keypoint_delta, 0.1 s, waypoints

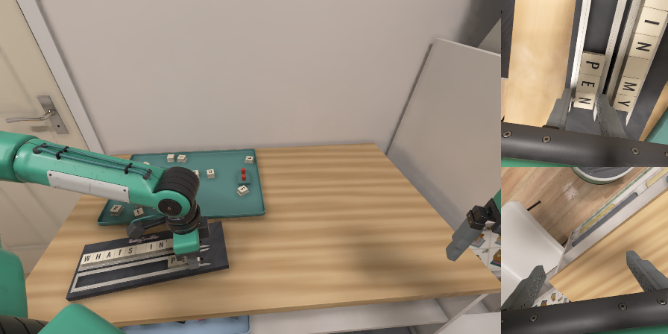R 361 324 187, 0 100 0, -91 0 42, 110. L -135 515 325, 0 100 0, -22 0 98, 35. Base. Head 25 38. Camera 554, 0 61 79, 100 0 0

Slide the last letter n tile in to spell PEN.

R500500500500500500500500500 L500495500501501496499501505 E499500
